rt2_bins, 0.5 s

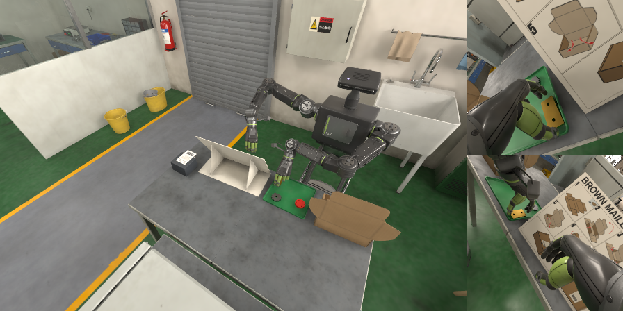R 363 -401 910, 0 1 -100, 82 58 1, 29, tips 15 25 124, 20 69 125, 4 69 125, -12 69 122, -28 71 109. L 430 -172 829, 3 -1 -100, -99 -17 -2, 75, tips 15 -2 124, 24 -92 125, 6 -92 125, -10 -40 66, -21 -39 60. Base. Camera 1238 150 1825, -56 -46 -69, -61 79 -3

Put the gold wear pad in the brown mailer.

0 128 128 128 128 128 128 179 128 128 128 128 128 128 128 128 128 128 128 128 128 128 128 132 128 128 128 128 128 56 127 128 128 128 128 128 128 128 128 128 128 128 128 128 128 128 128 128
